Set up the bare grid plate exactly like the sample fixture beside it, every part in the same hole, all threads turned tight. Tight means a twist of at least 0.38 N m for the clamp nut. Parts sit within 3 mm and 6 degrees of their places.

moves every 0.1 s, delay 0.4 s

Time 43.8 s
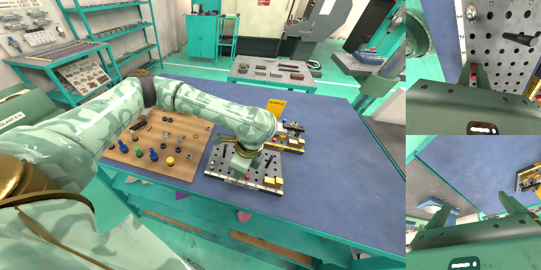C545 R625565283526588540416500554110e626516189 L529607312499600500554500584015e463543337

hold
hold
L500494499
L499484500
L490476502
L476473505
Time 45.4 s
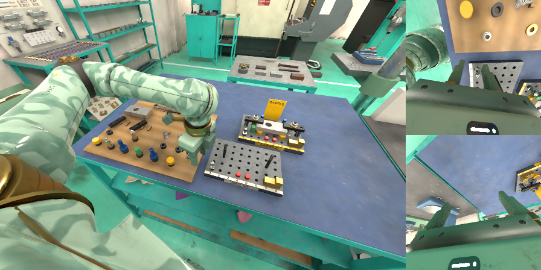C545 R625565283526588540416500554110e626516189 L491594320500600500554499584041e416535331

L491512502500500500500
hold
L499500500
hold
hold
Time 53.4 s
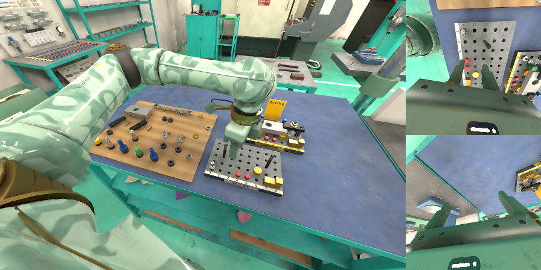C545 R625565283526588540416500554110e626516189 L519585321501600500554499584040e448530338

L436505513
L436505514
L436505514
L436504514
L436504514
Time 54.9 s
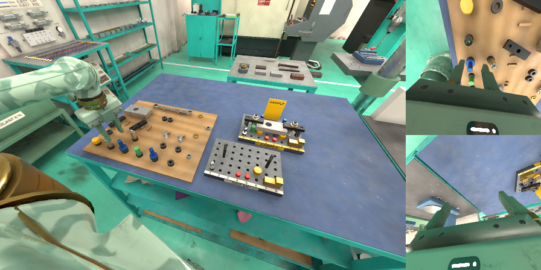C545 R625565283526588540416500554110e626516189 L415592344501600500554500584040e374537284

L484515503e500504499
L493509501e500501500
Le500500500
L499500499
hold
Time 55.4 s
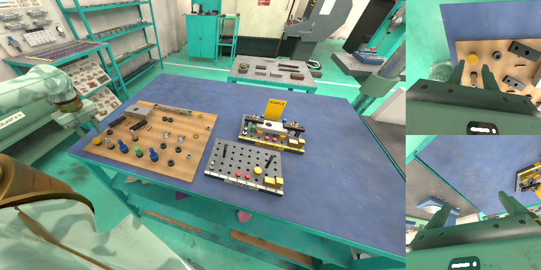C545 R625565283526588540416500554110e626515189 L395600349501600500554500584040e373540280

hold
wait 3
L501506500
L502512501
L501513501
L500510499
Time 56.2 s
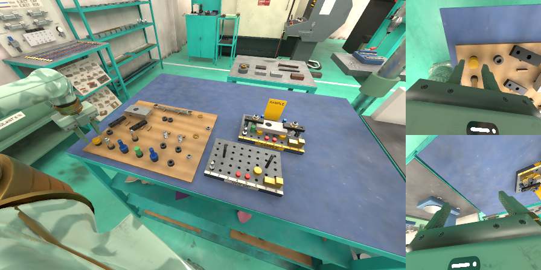C545 R625565283526588540416500554110e626515189 L394601349500600500554500584040e373540280

L499505499
hold
hold
hold
L500499500500500500460
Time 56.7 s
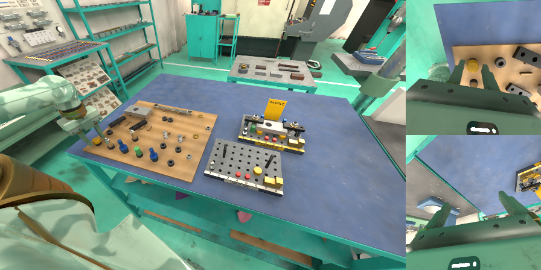C545 R625565283526588540416500554110e626516189 L395606349500600500554500584040e373540281

hold
hold
hold
hold
hold
L500489499
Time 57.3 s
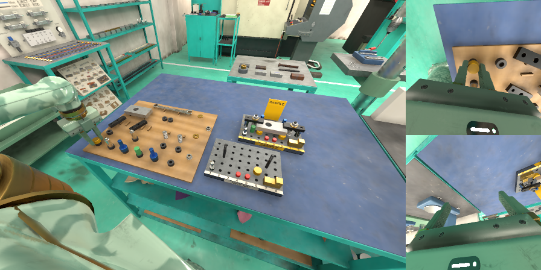C545 R625565283526588540416500554110e626516189 L394606349500600500554500584025e373540281

L501477499
L503464499e499496497
L508457498e500494501
L523463495e501492505
L541474492e503493511
L554486489
L560495488
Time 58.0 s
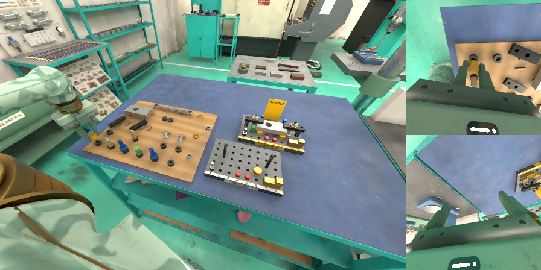C545 R625565283526588540416500554110e626515189 L395594349500600501554500584025e373538280

L561498487
L561499487
L562499487
L563499486
L562499486
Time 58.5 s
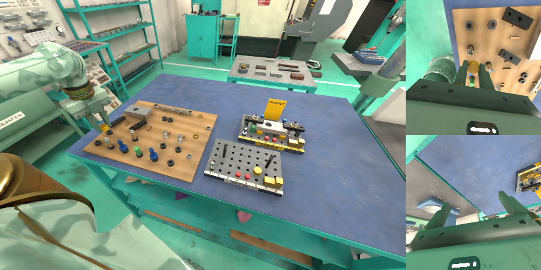C545 R625565283526588540416500554110e626515189 L421584343499600500554500584025e376534289

L562499487
L562499487e542502546
L562499487e547498543
L562498486
L562499486
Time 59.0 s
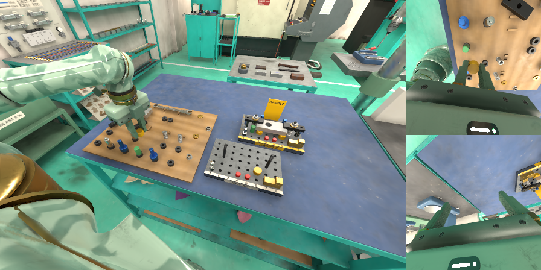C545 R625565283526588540416500554110e626515189 L454584336499600500554500584025e390536312

L561499487
L561498487
L562498486
L561500486
L554510488
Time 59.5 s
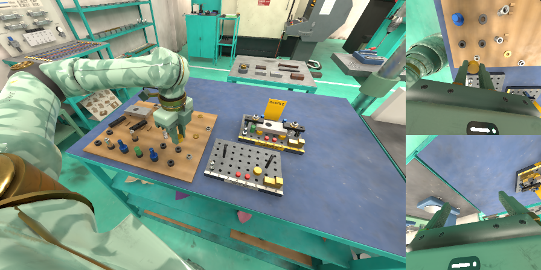C545 R625565283526588540416500554110e626515189 L491584329499600500554501584025e420534333

L545522490
L528532494
L512537497
L503532499
L501522499
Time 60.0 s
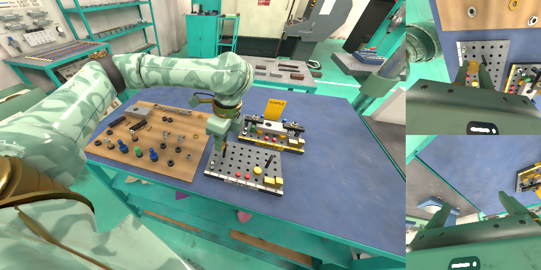C545 R625565283526588540416500554110e626515189 L519587323499600500554501584025e452536338

L500511499
hold
hold
hold
L500499500
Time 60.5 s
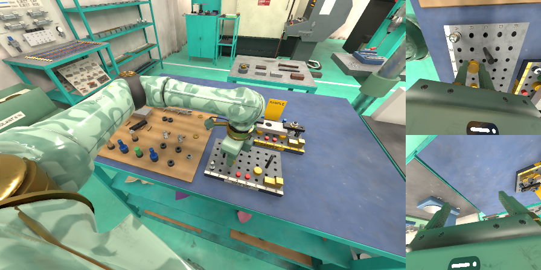C545 R625565283526588540416500554110e626515189 L525603322500600500554500584025e455545337

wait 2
L499500499
L499501499
L499503499
L500503499
L500503500
L500504500
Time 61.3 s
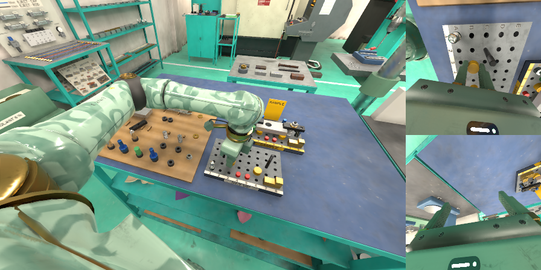C545 R625565283526588540416500554110e626516189 L525603322500600500554500584025e454545337

hold
hold
hold
hold
L500503500
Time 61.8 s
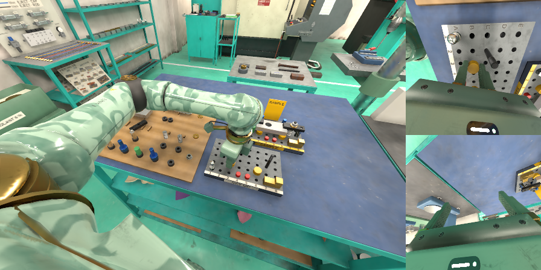C545 R625565283526588540416500554110e626516189 L525605322500600500554500584025e455547338

L500507500
L500505500
hold
hold
L500500500500500500510
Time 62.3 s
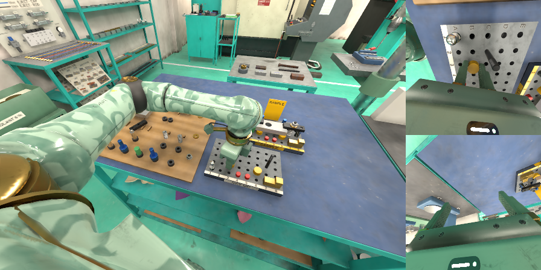C545 R625565283526588540416500554110e626516189 L525607321500600500554500584025e455548337

L500500500500500500508
hold
hold
L499494499e500500500
L499484499
L499472500500498500500
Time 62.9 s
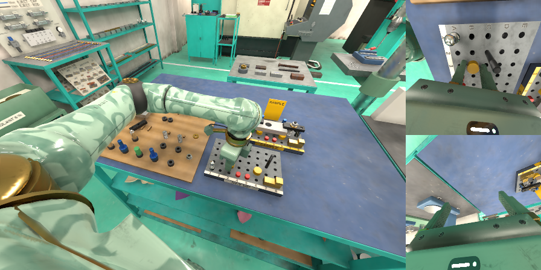C545 R625565283526588540416500554110e626516189 L525607322500600500554500584033e455548337

L498460500501495500500
L491456500500493501500
L479457502500492501500
L464470505500491500500
L450491508500491500500
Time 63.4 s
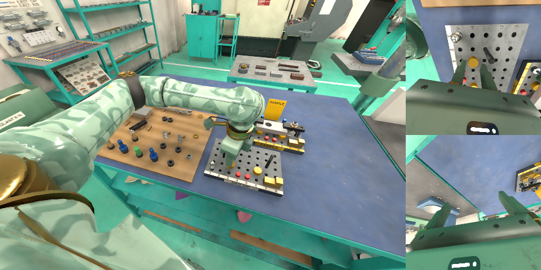C545 R625565283526588540416500554110e626515189 L524595321500600500551500586033e454541338

L441505509499491500500
L439509509499491501500
L439509508500491501500
L439509508500491501500
L439509508499491501500
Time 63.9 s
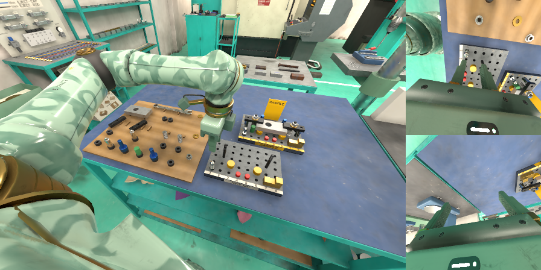C545 R625565283526588540416500554110e626516189 L503584325501600500536499593033e432532336

L439509508499491501500
L440510508500492501500
L440509508500491501500
L444509507500492501500
L451509507500493501500
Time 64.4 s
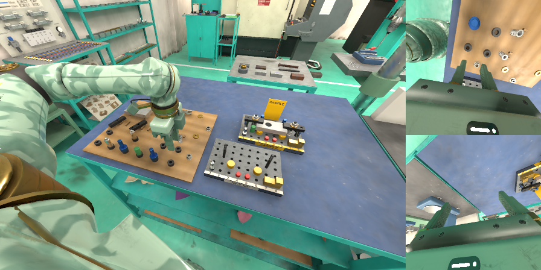C545 R625565283526588540416500554110e626516189 L470589329501600500519500598033e399535320

L464510505500495501500
L479512503500497501500
L490510501500498501500
L497505500
hold
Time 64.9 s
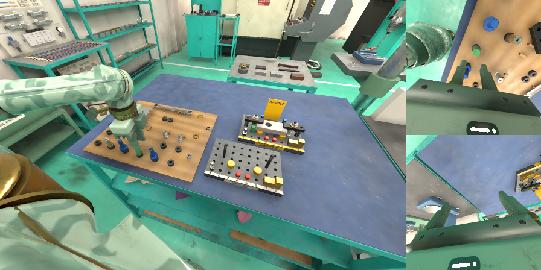C545 R625565283526588540416500554110e626516189 L443594333500600500506500600033e381535298

hold
hold
hold
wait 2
L500506500
L500512501
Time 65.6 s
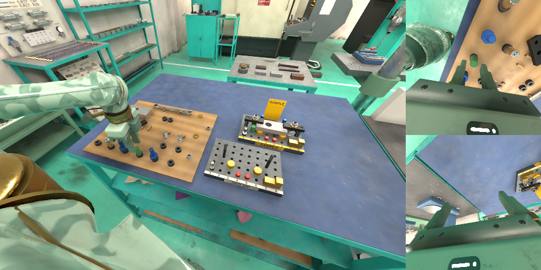C545 R625565283526588540416500554110e626515189 L441597334499600500504500600033e380535297

L500512501
L500509500
L499505500
hold
hold
hold
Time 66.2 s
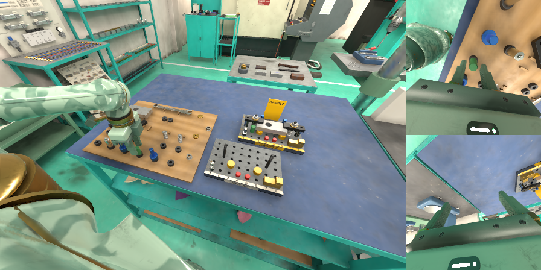C545 R625565283526588540416500554110e626515189 L441602334499600500504500600033e380535298

L500499499500500499467
hold
hold
L500500500
hold
hold
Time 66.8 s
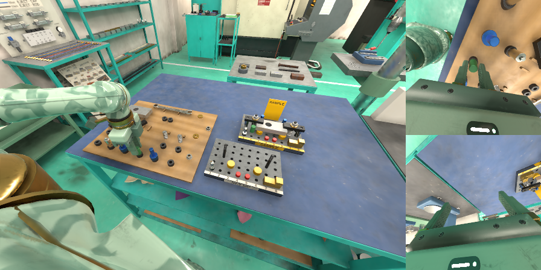C545 R625565283526588540416500554110e626516189 L441602334500600500504500600018e380535297

L500489500
L501477500500499500500
L505465498500496500500
L512460497500493500500
L530467496500492500500
L548479494500491501500
L557493493500490501500
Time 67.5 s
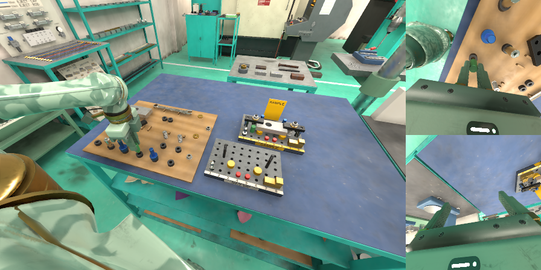C545 R625565283526588540416500554110e626515189 L442593334500600500501500600018e380535297

L560504492500490499500e544503547
L560507491500490499500e550500544
L560507491500490499500
L561508491500489499500
L561508491500489499500
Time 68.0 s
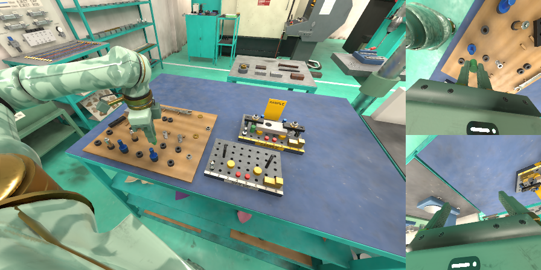C545 R625565283526588540416500554110e626515189 L466585331499600500484499599018e396536318

L560508491500490499500
L558509492500491499500
L549513493500491498500
L538517494501493498500
L523517497501495499500
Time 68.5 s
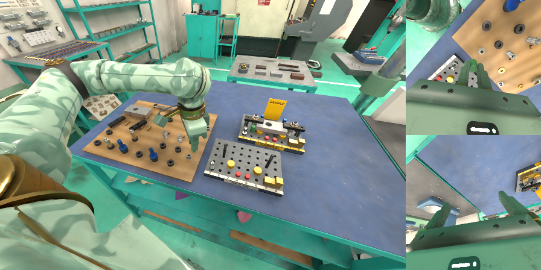C545 R625565283526588540416500554110e626515189 L500589326499600500464499593018e429535336

L510516499500497499500
L502510500
L500503500
hold
hold
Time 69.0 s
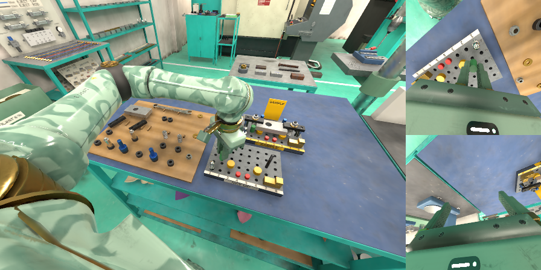C545 R625565283526588540416500554110e626515189 L517598323500600500454500589018e447540338

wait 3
L499501499
L499502499
L500503499
L500503499
L500504499
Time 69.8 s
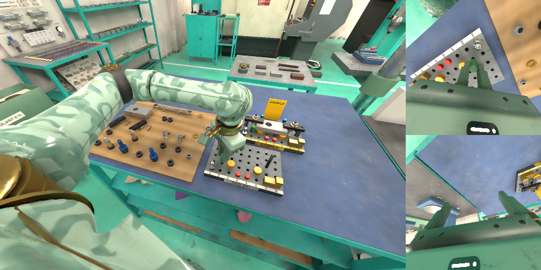C545 R625565283526588540416500554110e626515189 L517598323500600500454500589018e447540338

L499503500
L500502500
hold
hold
hold
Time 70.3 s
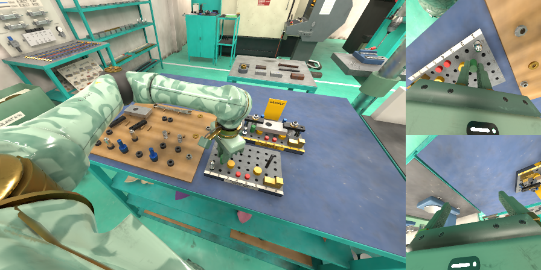C545 R625565283526588540416500554110e626515189 L517600323500600500454500589018e447542338

L500503500
L500507500
hold
L500501500
hold
hold
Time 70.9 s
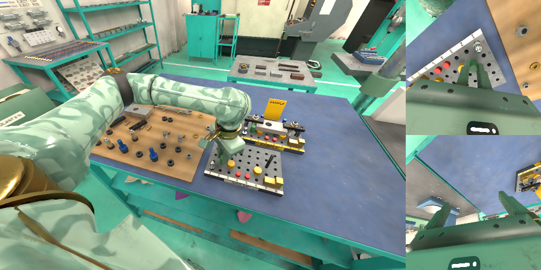C545 R625565283526588540416500554110e626515189 L517602323500600500454500589018e447543338

L500501500500500500510
L500501500500500500506
hold
L499499499
L499493499
L499482500
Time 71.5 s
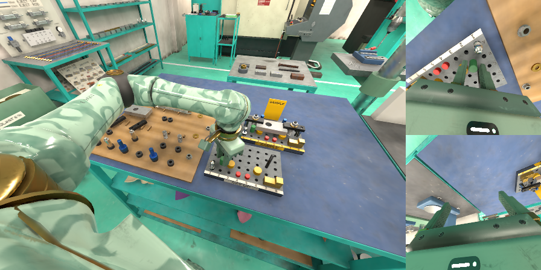C545 R625565283526588540416500554110e626515189 L517603323500600500454500589024e447543338

L494472500
L484464501
L467470503e467485497
L448485505
L437497506
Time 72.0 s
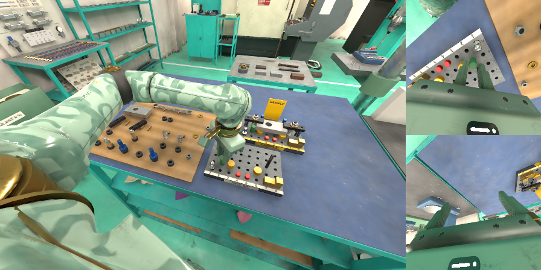C545 R625565283526588540416500554110e626515189 L516596323500600500454500589024e446539338

L434500506
L435501505
L435501505
L439501505
L445501504
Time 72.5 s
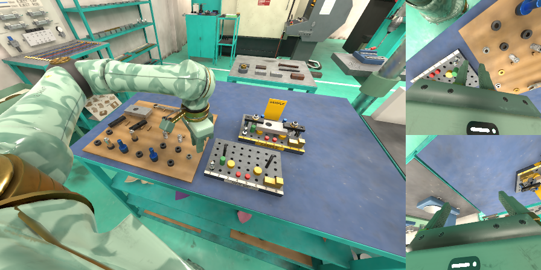C545 R625565283526588540416500554110e626515189 L489588326501600500454500589024e417535331

L459504503
L475510501
L488511501
L495505501
L498501500
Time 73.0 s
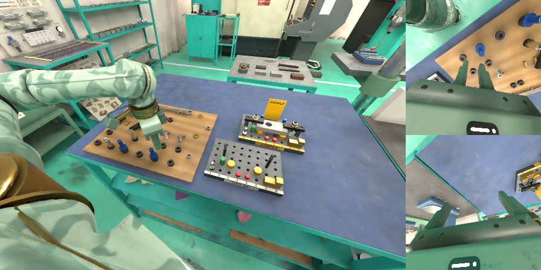C545 R625565283526588540416500554110e626515189 L460589329501600500454500589024e389536311

hold
hold
L500500500500500500504
hold
hold
hold
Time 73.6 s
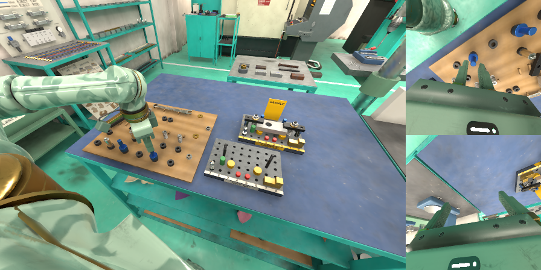C545 R625565283526588540416500554110e626515189 L456592329500600500454500589024e387536308

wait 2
L500505499
L500512499
L500516500
L500516500
L500513500
